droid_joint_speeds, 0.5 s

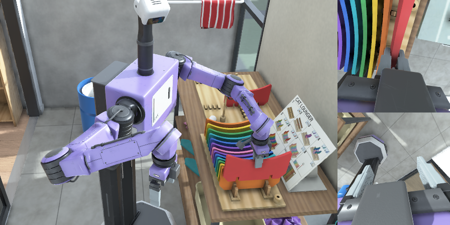R joints 79 101 129 122 -12 -147 85, 330 -429 419, 0 0 -100, 0 -100 0, 94. L joints 73 18 105 81 -73 -120 131, 555 46 216, 9 6 -99, 51 -86 0, 15. Torso joints 831. Base. Camera 619 -1103 1244, -31 75 -59, 91 41 4

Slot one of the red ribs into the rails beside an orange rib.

[0.00, 0.00, 0.00, 0.00, 0.00, 0.00, 0.00, 0.00, -0.05, 0.00, -0.01, -0.01, -0.08, 0.06, -0.04, 0.93, 0.000, 0.000, 0.000, 0.000]
